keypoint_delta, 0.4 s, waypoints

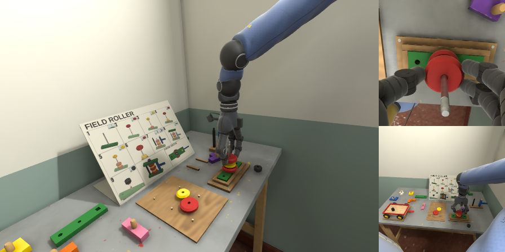R 126 335 598, 0 100 -1, 60 1 80, 49, tips 0 -34 176, 15 36 178, -15 37 178. Base. Camera 423, -2 32 95, 100 7 0

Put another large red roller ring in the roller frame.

R500506500509500513491500489t500515496i500487498m500488498 B500500500
